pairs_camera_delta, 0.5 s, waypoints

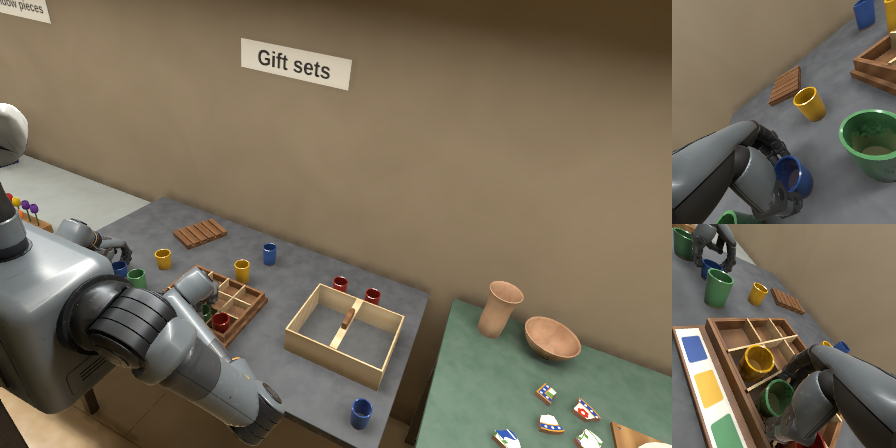R -393 255 1122, -12 84 53, -7 -54 84, 46, tips 17 13 124, 26 79 125, 6 74 123, -13 41 58. L -728 138 1266, -13 83 54, -28 50 -82, 45, tips 16 -15 124, 26 -77 125, 6 -76 125, -13 -40 66. Base. Camera 1737, 12 -84 -53

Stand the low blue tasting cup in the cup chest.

R: position x=+36 y=-39 z=-25 rotation rx=-0.2 ry=+0.0 rz=+0.0 grip=+15 thumb thumb_x=+0 thumb_y=-6 thumb_z=+0 index index_x=+1 index_y=+5 index_z=+0 middle middle_x=+0 middle_y=+12 middle_z=+2 ring ring_x=+0 ring_y=-1 ring_z=+7 | L: position x=+0 y=-2 z=-1 rotation rx=+0.2 ry=+0.2 rz=-0.3 grip=-20 thumb thumb_x=+2 thumb_y=-25 thumb_z=-5 index index_x=-1 index_y=+13 index_z=-2 middle middle_x=+0 middle_y=+11 middle_z=-3 ring ring_x=+0 ring_y=+0 ring_z=-4 | base forward=+0 left=+0 turn_left=+0.0
